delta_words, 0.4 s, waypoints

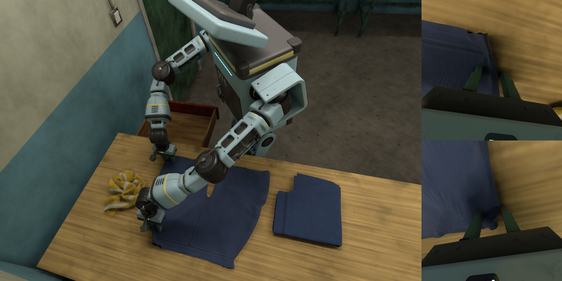R -331 1079 683, 0 100 -1, -96 0 27, 42. L -359 1076 324, -8 97 -25, -96 -1 27, 42. Base. Camera 1893, -8 80 59, 100 10 0

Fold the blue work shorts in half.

R right 3 down 3 near 1 tipaway 0 close 10 L right 3 down 4 near 1 tipaway 0 close 10 B500500500
